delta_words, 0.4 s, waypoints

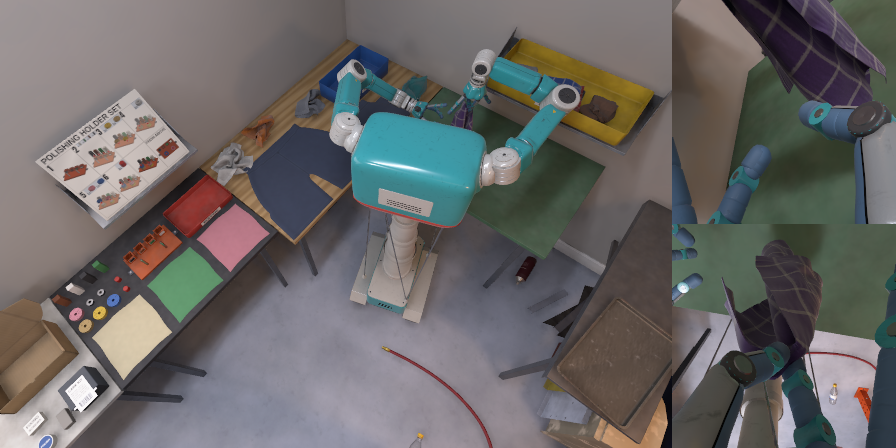R 448 1158 1091, 1 100 0, 27 0 -96, 0, tips 0 -4 124, 83 0 119, 0 5 128, -85 0 118. L 364 1319 1177, 85 23 -48, -48 -4 -88, 30, tips 0 22 123, 95 0 109, 0 -21 123, -95 0 110. Base. Camera 2350, -7 89 45, 100 8 0

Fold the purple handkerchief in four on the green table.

R right 0 ccw 5t500520487i502500498m500468479r500500500 L right 11 up 1 away 5 cw 4 open 1i501500499m500500500r499500499 B500500500
